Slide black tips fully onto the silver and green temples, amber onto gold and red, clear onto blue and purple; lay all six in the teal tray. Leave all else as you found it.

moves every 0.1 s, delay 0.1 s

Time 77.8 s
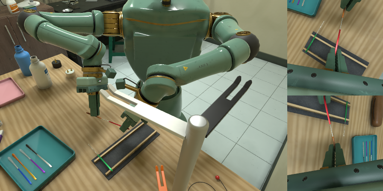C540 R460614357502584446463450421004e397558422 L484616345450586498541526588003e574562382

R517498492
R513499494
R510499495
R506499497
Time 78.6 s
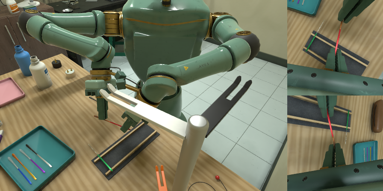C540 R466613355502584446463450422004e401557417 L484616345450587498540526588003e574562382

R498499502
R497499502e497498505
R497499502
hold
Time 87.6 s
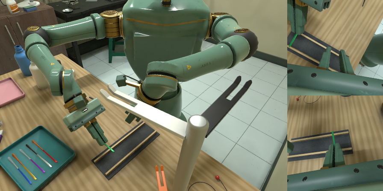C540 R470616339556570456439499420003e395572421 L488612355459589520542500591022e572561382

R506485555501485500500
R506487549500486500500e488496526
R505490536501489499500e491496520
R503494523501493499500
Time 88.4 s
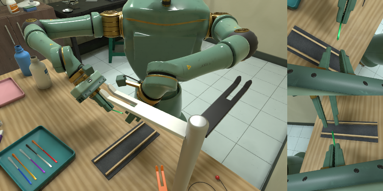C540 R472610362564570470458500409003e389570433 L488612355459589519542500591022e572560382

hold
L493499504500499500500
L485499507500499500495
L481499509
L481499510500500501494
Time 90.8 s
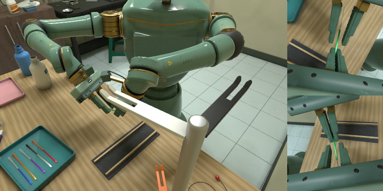C540 R472610362565571471459500409020e389570435 L477612359458589519542500591003e563561384

R472484526503503507500
R471491538507505514509 L501500500499500500500
R469505546511506520500 L503501494496500501500
R469521548514507522505 L506503486492500503500
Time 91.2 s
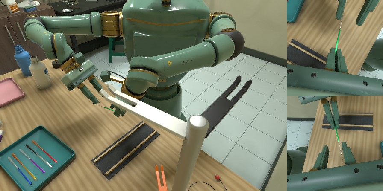C540 R459605374553580472454499411034e385569447 L477612359458589518542501591003e564561384

R472535542513507520500 L509505477489500506500
R478541535511506517500 L511506472486500507500e521501495
R486536531509504513500 L509505475487500506500e519500497
R493524527506503508500 L507503483491500504500
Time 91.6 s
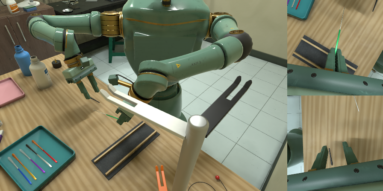C540 R448620390527595482446500416039e384572454 L481615349452587503541520589003e572561382

R498512516503501504500 L504502492495500502500
R500504506
L500499500
hold
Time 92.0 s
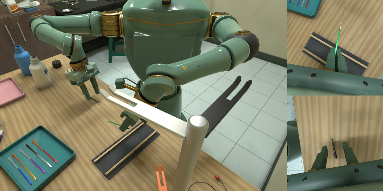C540 R447624396522597485444500417039e384572455 L483616346450586498541526588003e574562382

hold
hold
R499505503500501500477
R497510505
R498512505
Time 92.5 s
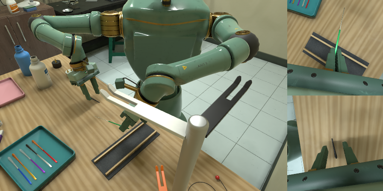C540 R447626396521597485444500417017e383573456 L483615346450586498541526588003e574562382

R501511504
R502510504
R501509504
R501505503
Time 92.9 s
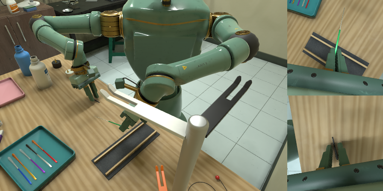C540 R447631398521597485444500417016e383574457 L483615346450586498541526588003e574562382

R501502501500500500497
hold
R500500500500500500488
hold
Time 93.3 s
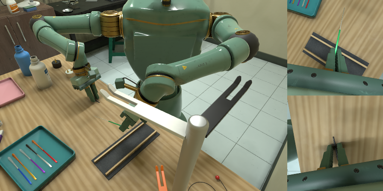C540 R447632398521597485444500417004e383574457 L483615346450586498541526588003e573562382

hold
hold
R498487497
R496475491499500501500
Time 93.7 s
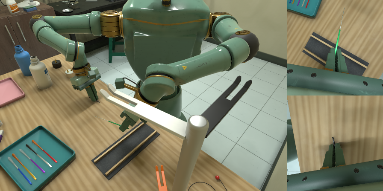C540 R447632398521597486444500417004e383574457 L483615346450586498541526588003e573562382

R495470477493497505500
R495472463486495510500
R495477452480493513500
R495481446477492514500e504490474
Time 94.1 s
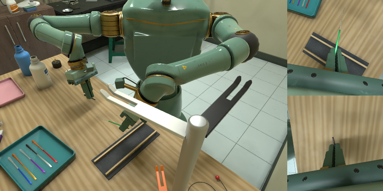C540 R445620386514595473449483416004e384571449 L483615346450586498541526588003e573562382

R497485448478492513500
R500487454481493510500
R508492469488496506500
R514496483
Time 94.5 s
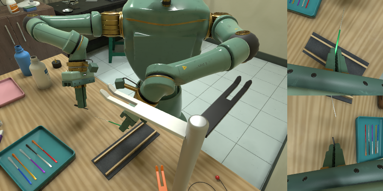C540 R445614365503585448463453420003e387568439 L483615346450586498541526588003e574562382

R512499493498499501500
R505500498
hold
hold
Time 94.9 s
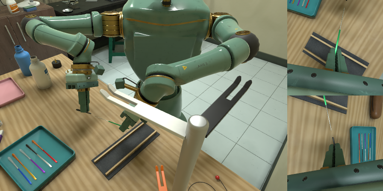C540 R449613362503584445464450421003e388567435 L483615346450586498541526588003e574562382

hold
R502499499501502502500 L500501501501500501500
R504499498502504504500 L500501500501501502500
R506500498503504505500 L500502499501501503500
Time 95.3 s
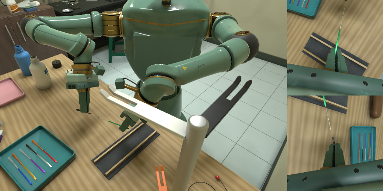C540 R449613362499585447463450422003e390566432 L483616346448586499541526588003e574563382

R505500498503504505500 L500502500
R503499499501502504500 L500501501501500501500
R501499500500501502500
hold
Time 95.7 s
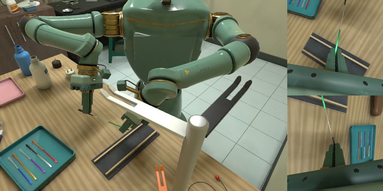C540 R451614361493585449463450422003e393564427 L483617346447585500541526588003e574564382

hold
R502499500
R504500500
R504500500
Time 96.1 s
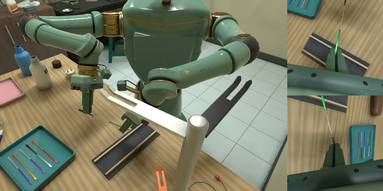C540 R451614361493586449463450422003e393564426 L483617346447585500541526588003e574564382

R503500500
R502499500
hold
R502499500
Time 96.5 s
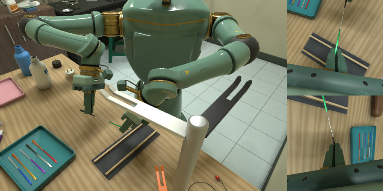C540 R452614361493586449463450422003e393564425 L483617346447585500541526588003e574564382

R503499499
hold
hold
hold
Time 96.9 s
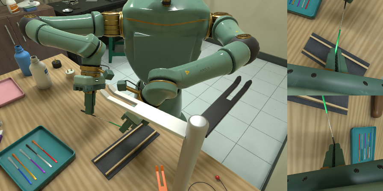C540 R453614361492586449463450422003e394564424 L483617346447585500541526588003e574564382

R505499499
R509500496
R513500494
R515499493
